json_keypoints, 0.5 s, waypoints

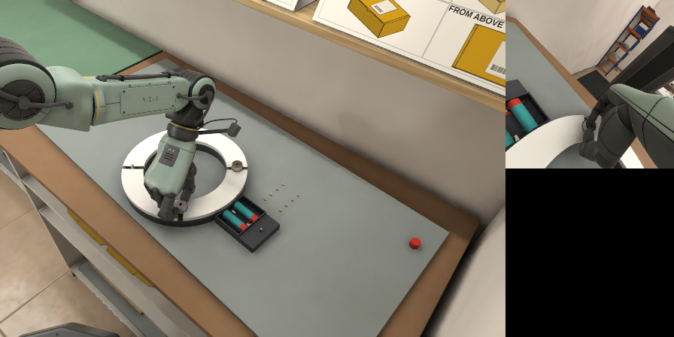R 481 -81 808, 1 -1 -100, -95 -30 0, 9, tips 22 36 129, 24 74 130, 8 54 76, -13 52 67. Base. Camera 168 -549 1510, 53 45 -72, 68 -73 5
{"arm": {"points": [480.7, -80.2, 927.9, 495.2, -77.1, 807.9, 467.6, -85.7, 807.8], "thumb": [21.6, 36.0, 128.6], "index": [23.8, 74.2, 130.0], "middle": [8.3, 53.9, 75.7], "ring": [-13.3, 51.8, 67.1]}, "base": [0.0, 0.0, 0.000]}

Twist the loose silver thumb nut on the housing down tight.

{"arm": {"points": [482.4, -81.3, 927.8, 492.5, -80.7, 807.8, 472.6, -82.9, 807.8], "thumb": [23.3, 45.4, 124.9], "index": [25.5, 64.6, 125.6], "middle": [8.3, 53.6, 76.4], "ring": [-13.3, 51.9, 67.0]}}
